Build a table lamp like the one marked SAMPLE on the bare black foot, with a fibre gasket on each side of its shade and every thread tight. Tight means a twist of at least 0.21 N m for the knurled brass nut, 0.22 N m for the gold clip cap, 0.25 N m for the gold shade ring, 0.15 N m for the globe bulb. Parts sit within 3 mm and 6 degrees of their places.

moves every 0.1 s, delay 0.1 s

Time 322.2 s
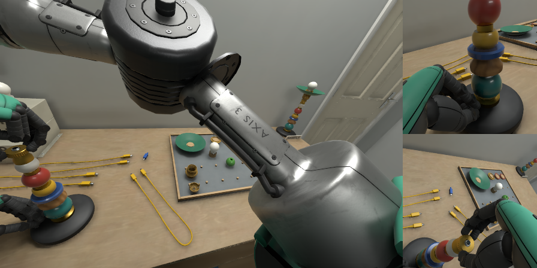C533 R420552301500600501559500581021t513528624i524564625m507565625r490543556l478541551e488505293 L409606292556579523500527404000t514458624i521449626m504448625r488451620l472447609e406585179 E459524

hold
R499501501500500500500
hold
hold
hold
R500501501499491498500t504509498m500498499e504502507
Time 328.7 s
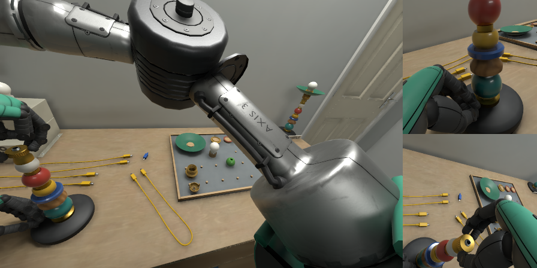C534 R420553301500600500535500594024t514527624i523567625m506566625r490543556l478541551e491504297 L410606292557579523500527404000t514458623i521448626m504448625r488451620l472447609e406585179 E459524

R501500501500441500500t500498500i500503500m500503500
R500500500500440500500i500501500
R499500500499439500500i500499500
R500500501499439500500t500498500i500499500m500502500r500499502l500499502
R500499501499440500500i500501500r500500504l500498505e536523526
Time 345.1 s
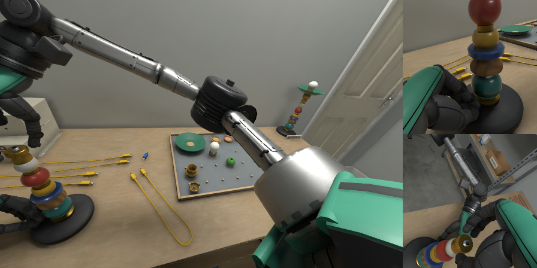C534 R420553301500600500453500412032t516523624i523570625m506571625r490540560l478540555e507527319 L410606292557579523500527404000t514457624i521448626m504448624r488452620l472447609e406585179 E459524

R500500501500486500500l500500502
Rr500500504
Rl500500503
Rr500500501
Rt500501500i500499500m500499500r500500501l501499502
R500501500500500499500t500504500i500496500m500496500
hold
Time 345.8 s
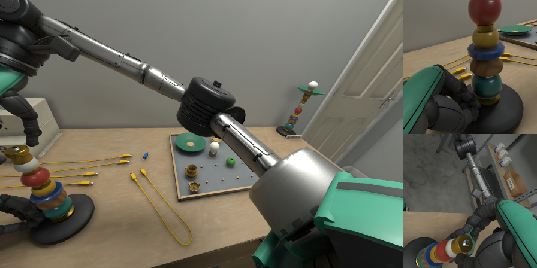C534 R420553301500600500464500407031t515524624i523570625m506570625r490540566l479539559e504527317 L410606292557579523500527404000t514458624i522448626m504448625r488451620l472447609e406585179 E459524

Rt500504500i500496500m500496500
R500500501t500501500i501500500m500501500
Rt500504499i500499500m500499500r500501499l500500499
Rt501510498i500497499m500497499r500500497l500500498
Rt501513496i499495498m500495498l501500497
Rt501512497r500500497
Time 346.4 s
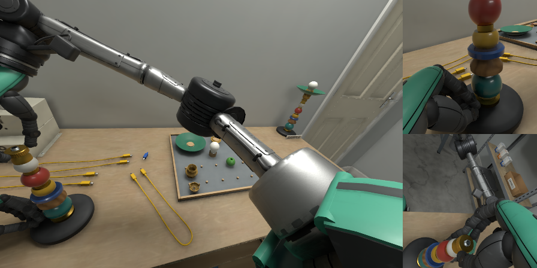C534 R420553301501600500464500407023t515528624i524565625m506566625r490540564l479539558e504527317 L410606291557579523500527404000t514458624i522448626m504448624r488452620l472447609e406585179 E459524

Rt501512497i499494499m500495499r500500497l501501497
Rr500500497
R499500499500501500500r500500497l500500498
R499500500501508500500r500500497l500500498
R499500500501517500500t501513497l500500498e516497509
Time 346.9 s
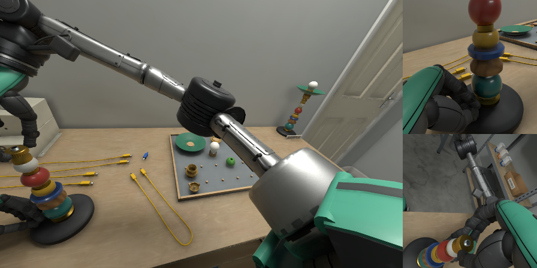C534 R420553301501600500462500407022t515528624i523564625m506565625r491540560l479539554e505527318 L410606291557579523500527404000t514458624i522448626m504448624r488452620l472447609e406585179 E459524

R499501500501534500500
R499501500501551500500r499501498l500501499
R500501500500556500500e539483514
R499501500500554501500 L501508499
R499502500500553501500t502512497i499496499r500501499l500501499
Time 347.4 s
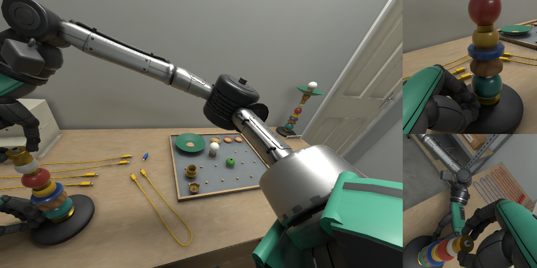C534 R420553301501600501409502459021t514528624i523564625m506565625r490541557l479541552e522521325 L409607292557579523500527404000t514458624i522448626m504448624r488452620l472447609e406585179 E459524

R499502500500553501500t502511497
R499502501500554500500m500496499r500502499l500501499
R499503501501557499500e482470483
R498503501501560499500t503510497
R499502501501561500500e462474470
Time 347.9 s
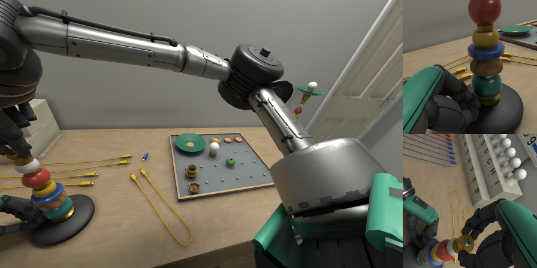C533 R420553301501600500411501545021t514529624i523565625m506565625r490542556l478542551e521509321 L409607292557579523500527404000t514458624i522448626m504448624r488452620l472447609e406585179 E459524

R499503502501561500500t503512497i500495499m499495498
R499502501501561499500
R499502501501561498500e452500462
R499502501501561498500t503513497
R499502500501555499500
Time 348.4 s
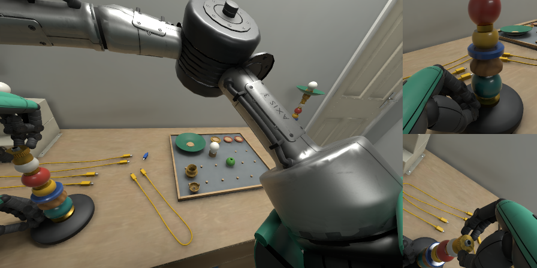C534 R420553301500600500512500599021t515528624i524564625m506564624r490543556l478542551e495503301 L410606292557579523500527404000t514458624i522448626m504448625r488451620l472447609e406585179 E459524

R500502500500541499500
R500502501499525499500
R500502500499511499500
L501507499
Rt503511497
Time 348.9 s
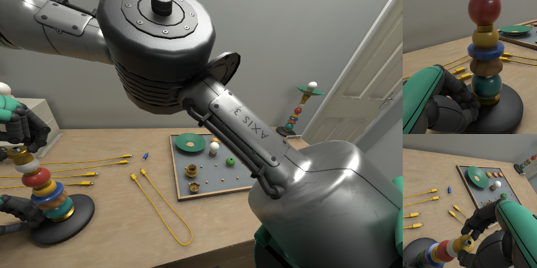C533 R420553301499600501560499580021t515529624i524564625m506565624r490543556l478542551e488504292 L410606292557579523500527404000t514458624i522448626m504448625r488451620l472447609e406585179 E459524

hold
R499501501500500500500
hold
hold
hold
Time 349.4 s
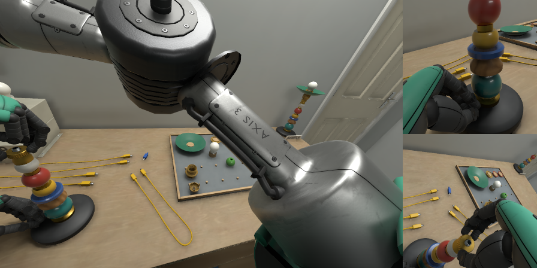C534 R420553301499600502560499580021t515529624i524564625m505565624r490543556l478542551e488504292 L410606292557579523500527404000t514458624i522448626m504448625r488451620l472447609e406585179 E459524

R500502501498492498500t502508498i499496499m500497499
R500502501498480498500t501502500i500499500m500499500e510503517
R500502501499463499500t500499500i500501500m500501500
R500502502499449499500t499499500i500501500m500502500e534490532 L501508500
R500501501499441499500t499499500i500503500m500502500
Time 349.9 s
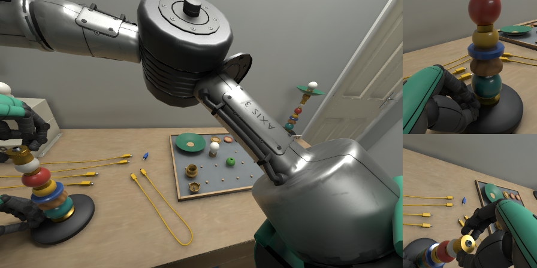C534 R420553301500600501525499597024t516527624i524565625m505565625r490543556l478542551e493504298 L410606292557579523500527404000t514458624i522448626m504448625r488451620l472447609e406585179 E459524

R501500500498439499500t499499500i500503500m500503500 L501507499
R501500500498439499500t499498500i500503500
R500500501499440499500t499498499i500502500m500502500
R500500500499439499500t500499500i500503500r500499502l500499502e539522529
R499499500499439500500t500499500m501502500r500499504l500499503
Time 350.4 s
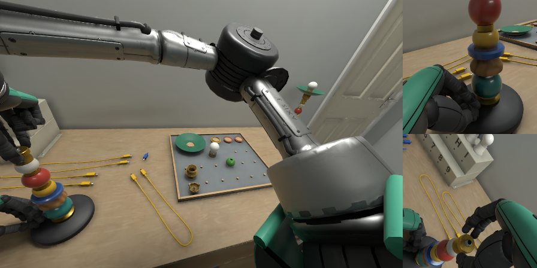C534 R420554301501600501425501566030t515524624i524569625m505569625r490542556l478542551e514506317 L410607292557579523500527404000t514458624i522448626m504448624r488452620l472447609e406585179 E459524

R499499501498442500500r500497505l501498506
R499499502498446500500r500499506l500499504e509528512
R499499502498447500500l500500503
R499499501498447500500r500501503l500500502e484534502
R499499501498445500500m500500501r500500502
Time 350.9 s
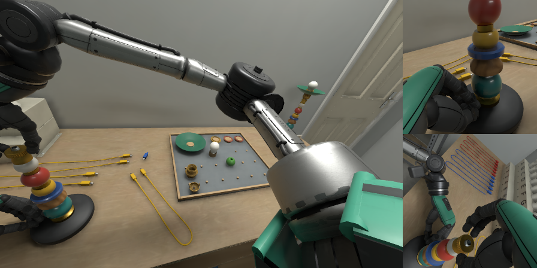C534 R420553301501600501405502470032t515523624i524571625m506571625r490540564l478540557e523519325 L410606291557579523500527404000t514458624i522448626m504448625r488451620l472447609e406585179 E459524

R499500501498442500500r500500502
R499501500498447500500l501500501 L501508499
R499501500498462500500r500500501
R499500500499478499500e479494487
R500500501500490499500l500499501
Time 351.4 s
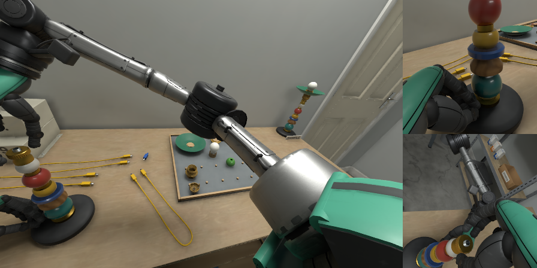C533 R420554301500600500462500408033t515523624i524571625m506571626r490540566l479540559e504528318 L410607292557579523500527404000t514458624i522448626m504448624r488452620l472447609e406585179 E459524

L501507499
hold
hold
R499501500499500500500t500504500i500495500m500494500
R499501500499502500500
R500500501499509500500t500504500i500495500
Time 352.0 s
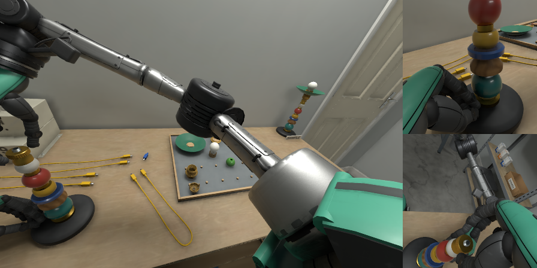C533 R420554301500600500464500407028t515525624i524568625m506568626r490540566l479539560e503528317 L410607292557579523500527404000t514458624i522448626m504448624r488452620l472447609e406585179 E459524

R500500501500519500500t500499500i500499500
R500501501501536500500t501504499i499498499m500498499r500500499l500500499e531497517
R500501501501551499500t501509498i499496499m500496498r500500497l501500497
R500500500500556500500t502514497i499494498m500494497e539483514
R500501500500554501500t502511497r500500497l501501497
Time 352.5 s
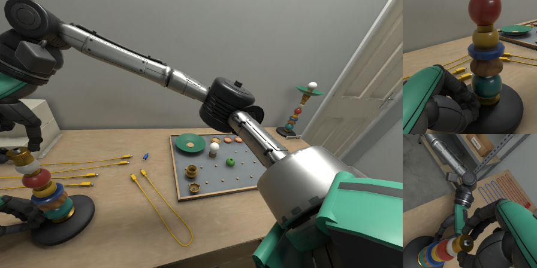C533 R420554301501600500412501452022t514528624i524565625m506564625r490540564l479539557e519525325 L409607292557579523500527404000t514458624i522448626m504448624r488452620l472447609e406585179 E459524

R499501500500543501500t502512497i499494498m499493497r500500497l501501497
R499500500500529501500i499494499
R499500500500521500500m500493498r500500497l500500498
R499500500500518500500t503512497r500500497l500500498e502487497
R499501500501518500500
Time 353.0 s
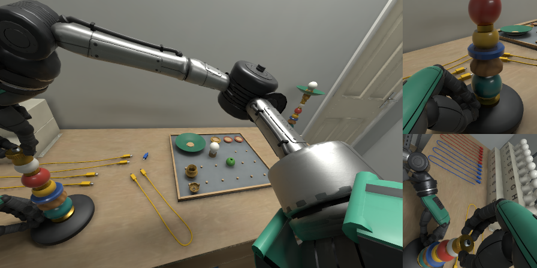C534 R420554301500600499400500503021t514528624i524564625m506564625r490540560l479540554e524518325 L410607292557579523500527404000t514458624i522448626m504448624r488452620l472447609e406585179 E459524

R499501500501518500500r500501497l500501498
R499501500500520500500
R499502500500533499500t503511498i499495499m499494498 L501508499
R499502500501549499500r499501499l500501499e475475481
R499502500501558499500t503510498
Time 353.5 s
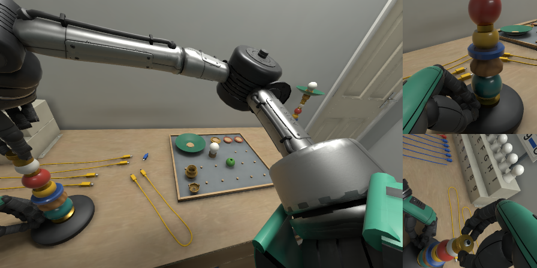C533 R420554301500600499412501548021t514528624i524564625m506564625r490541557l479541551e521512322 L409607292557579523500527404000t514458624i522448626m504449624r488452620l472447609e406585179 E459524

R499502501501561499500t503509498i499496499m500496499r500502499e459480469
R499502501501561499500t502508498
R499502500501561499500t502507498i500497499m501497499
R499502500501561498500e454502461
R499502500501559498500t502507499i500498499m500497499 L501507499
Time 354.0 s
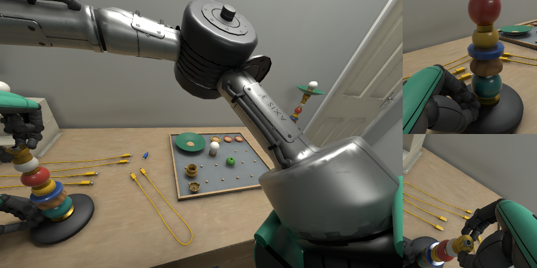C534 R420553301499600499504501600021t514527624i524564625m506563625r490543556l478542551e502503307 L410606292557579523500527404000t514458624i522448626m504448624r488452620l472447609e406585179 E459524

R498501500501546499500t503509498i499497499m500496499
R499502500500530499500t503511498i499496499m500495498r499500500
R499502500500515499500i499495499
Rt503510498
Rt503509498
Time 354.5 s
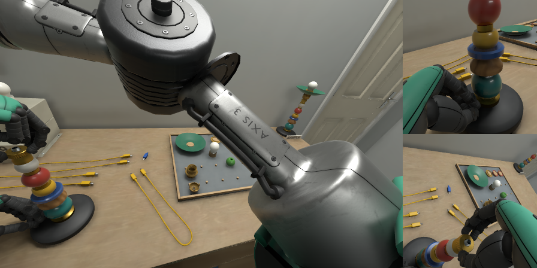C534 R420553301500600500561500580021t514528624i524565625m507564625r490543556l478542551e488505292 L410606292557579523500527404000t514458624i522448626m504448625r488451620l472447609e406585179 E459524

hold
R499502501t502506499i499496499m500496499
R499502501499492499500t501502500i500499500m500498500
R499502501499482499500t500499500i500501500m500501500e511502516
R499502502499465500500t500499500i500501500
R499501502499449500500t499499500i500502500m500502500e534488531
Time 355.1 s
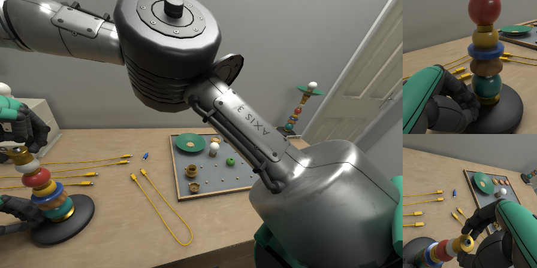C533 R420554301501600500545500589024t514527624i524566625m507565626r490543556l478542551e490505295 L410607292557579523500527404000t514458624i522448626m504448625r488451620l472447609e406585179 E459524

R500500501499441500500t500498500i500503500m500502500
R500500500499440500500t499497500i500504500m500504500
R500500501499440500500
R500500501499439500500t500499500i500502500m500503500r500499502l500499501
R500500500498439500500r501497503l501497503
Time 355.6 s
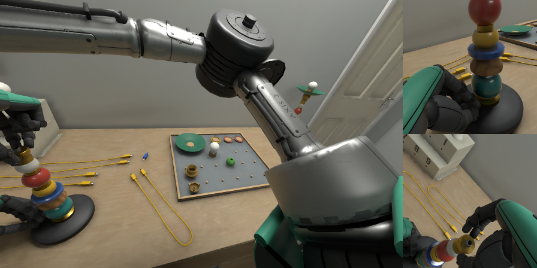C534 R420554301501600500434501575032t514523624i524570625m507570626r490542556l478541551e514505316 L410606292557579523500527404000t514458624i522448626m504448625r488451620l472447609e406585179 E459524

R500500500498439500500t501500500i500501500r500498506l501498505e535526525
R499499501498442501500r500499504
R499499502499445501500r500500503l500500502
R499499502499447501500r500500502l500501503
R498499502498447501500r500500502
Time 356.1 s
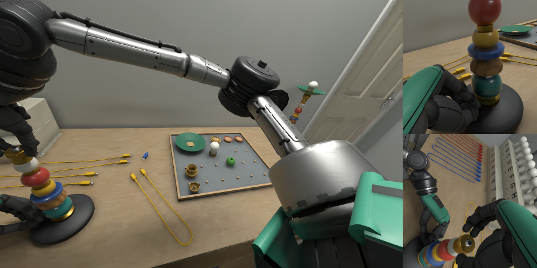C534 R420553301501600501400501491032t515523624i524571625m507571626r490540562l479539556e524516324 L410606291557579523500527404000t514458624i522448626m504448625r488451620l472447609e406585179 E459524

R498499501498446500500r500500502l500500503e474531496
R499500501498443500500r500500502
R499501501498446500500r500500502
R499501500499460500500e467500482
R499500500499476500500r500500501
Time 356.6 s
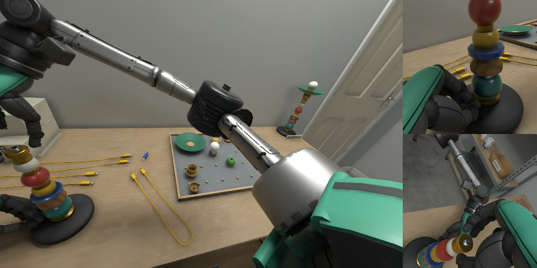C534 R420553301500600500451500413032t515523624i524571625m507571626r490540565l478539559e509529321 L410606291557579523500527404000t514458624i522448626m504448624r488452620l472447609e406585179 E459524

hold
R500501501500497499500
hold
R499500500500500500500
Rt500504500i500495500m500495500
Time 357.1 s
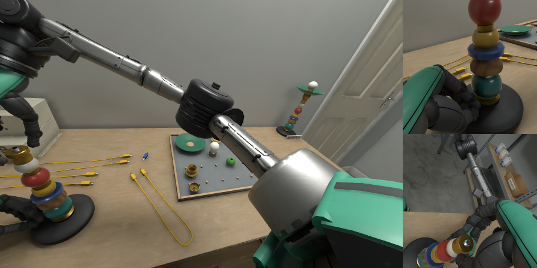C534 R420554301501600500464500407032t515523624i524571625m507571626r490540566l478539559e503528317 L410606292557579523500527404000t514458624i522448626m504448625r488451620l472447609e406585179 E459524

R500500501t500505500m500494500
R500500501501500500500i500495500m500494500
Rt501500500i500495500m500494500
Ri500495500m500499500
Rt501508498i499497499m500496498
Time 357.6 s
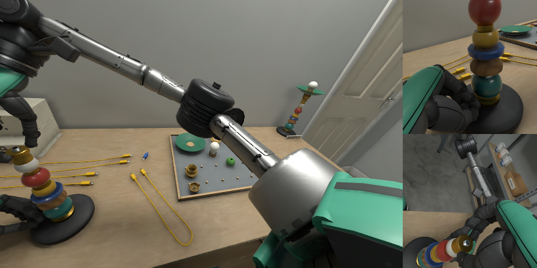C534 R420553301500600500464500407024t515526625i524565626m507564626r490540566l478539559e504528317 L410606292557579523500527404000t514458624i522448626m504448625r488451620l472447609e406585179 E459524

Rt502520494i498493497m499492496r500500497l501500498
Rt502525492i498491496m499489495
Rt502520494i499491497m499491496r500500497l501501497
Rr500500497
Rl500500498
Rr500500497l500500498
hold
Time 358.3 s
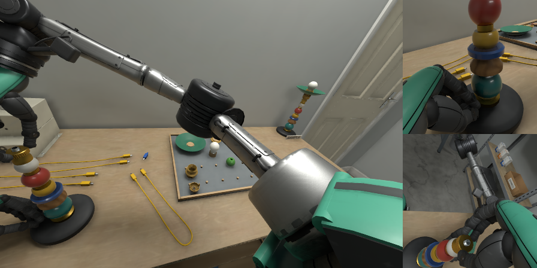C534 R420553301500600500464500407020t515528624i524564625m506563625r490540561l479540555e504528317 L410606291557579523500527404000t514458624i522448626m504448624r488452620l472447609e406585179 E459524

Rt502519494r500501497l500501498
hold
R499499500r500501498l500501498e502496500
hold
Rr500501498l500501498
hold
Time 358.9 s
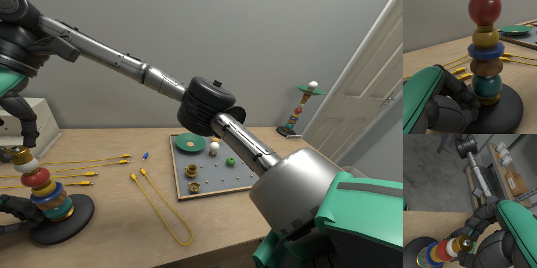C534 R420553301500600500464500407020t515528624i524564625m506563625r490542556l478542551e504527317 L410606291557579523500527404000t514458624i522448626m504448624r488452620l472447609e406585179 E459524

hold
R499500500500516500500r499502499
R499500500500532500500
R500501500500539500500
R500501500500539500500e532492513
R499501500500539500500t502522493i498490497m500491496
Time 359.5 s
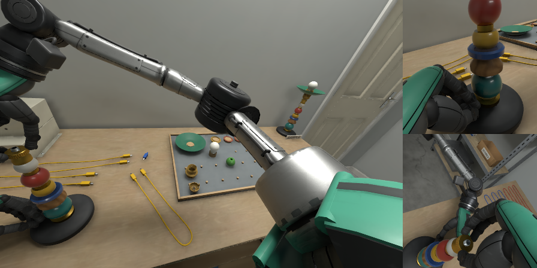C534 R420554301500600501423501437020t514528624i524564625m506563625r490543556l478542551e516526324 L410606291557579523500527404000t514458624i522448626m504448624r488452620l472447609e406585179 E459524

R499501500500539501500t502524492i498488497m500489496
R499501500500539501500t503527490i498487496m500488495
R499502500500539500500e512478499
R499502500500539500500
R499502501500539500500t505527490
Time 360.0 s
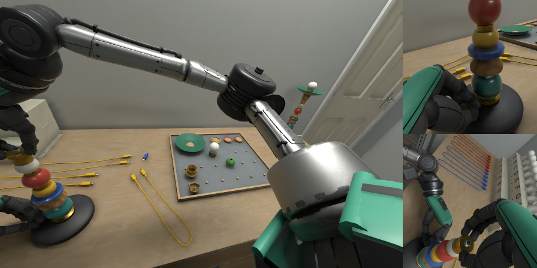C533 R420554301500600501400500502019t512529624i524563625m506563625r490543556l478542551e524517325 L409607292557579523500527404000t514458624i522448626m504448625r488451620l472447609e406585179 E459524

R498502501500539500500
R498502501500539500500e485480488
R499502501500539500500t507527490
R499502501500539499500
R498502501500539499500e474485481 L501508499
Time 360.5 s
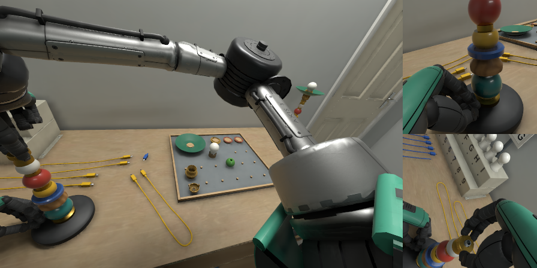C533 R420554301499600500426499567019t513529624i524563625m506563625r490543556l478542551e517508319 L409607292557579523500527404000t514458624i522448626m504448625r488451620l472447609e406585179 E459524

R498502501500539499500
R499503501500540499500
R499502501500537499500
R499502500500523499500
R499502501500509499500
